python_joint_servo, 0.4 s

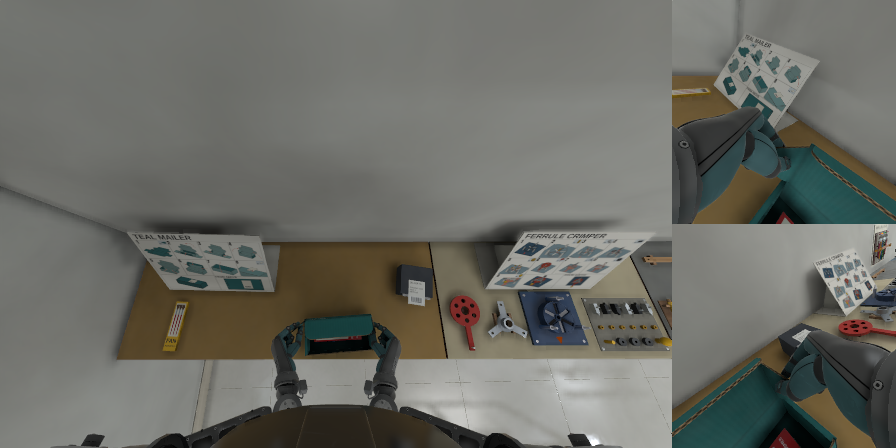R joints -28 38 -68 109 104 78 -6, 165 -122 895, 64 41 -65, 55 -84 1, 0, tips 16 41 124, 16 56 126, 7 45 63, -10 43 56. L joints -29 38 -67 109 104 76 -6, 166 121 896, 63 -43 -65, -56 -83 1, 0, tips 14 -43 123, 17 -55 126, 6 -45 63, -10 -43 56. Torso joints 557. Base. Head 0 69. Camera 216 0 1696, 36 0 -93, 0 -100 0
right.servo_j([-0.488, 0.655, -1.184, 1.896, 1.812, 1.357, -0.106])
right.gripper.move(0.000)
right.move_thumb(0.016, 0.041, 0.124)
right.move_index(0.016, 0.056, 0.126)
right.move_middle(0.007, 0.045, 0.063)
right.move_ring(-0.010, 0.043, 0.056)
left.servo_j([-0.499, 0.658, -1.168, 1.905, 1.812, 1.331, -0.107])
left.gripper.move(0.000)
left.move_thumb(0.014, -0.043, 0.123)
left.move_index(0.017, -0.055, 0.126)
left.move_middle(0.006, -0.045, 0.063)
left.move_ring(-0.010, -0.043, 0.056)
torso.move(0.557)
base.move(0.000, 0.000, 0.000)
head.move(-0.001, 1.199)

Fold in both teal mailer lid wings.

right.servo_j([-0.491, 0.420, -1.176, 1.659, 1.692, 1.534, 0.063])
right.move_thumb(0.017, 0.051, 0.121)
right.move_index(0.018, 0.041, 0.121)
left.servo_j([-0.494, 0.438, -1.174, 1.681, 1.696, 1.510, 0.061])
left.move_thumb(0.018, -0.048, 0.122)
left.move_index(0.018, -0.042, 0.121)
